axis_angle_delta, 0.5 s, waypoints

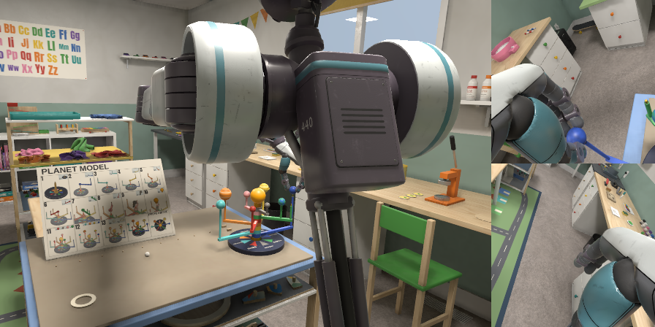R 884 -410 351, 1 0 -100, 100 0 1, 119, tips 21 -14 152, 30 130 154, 6 130 155. L 611 -236 199, 0 0 -100, 51 86 0, 18, tips 22 -36 153, 33 -75 155, 9 -75 154. Camera -546 316 536, 94 -29 -20, -29 -96 3

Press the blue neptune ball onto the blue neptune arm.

right position: 0.0 0.1 0.0; thumb: 0.0 0.0 0.0; index: 0.0 0.0 0.0; middle: 0.0 0.0 0.0
left position: -0.1 0.1 -0.9; gripper: 0.3; thumb: 0.2 -1.0 -0.2; index: 0.0 0.5 -0.1; middle: 0.0 0.3 -0.1
